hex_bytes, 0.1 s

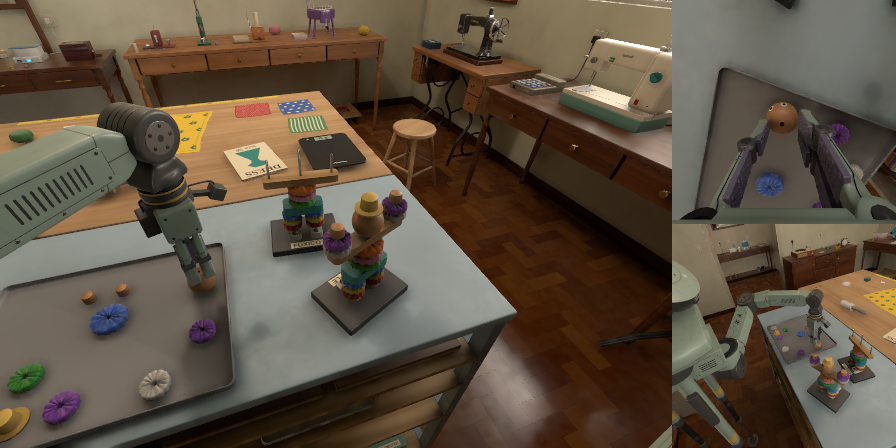R -250 418 387, 0 100 0, 62 0 -78, 37. Base. Camera 1339, 0 64 77, 100 0 0

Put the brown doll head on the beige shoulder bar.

7F57F882E7F57F7800B19800800800
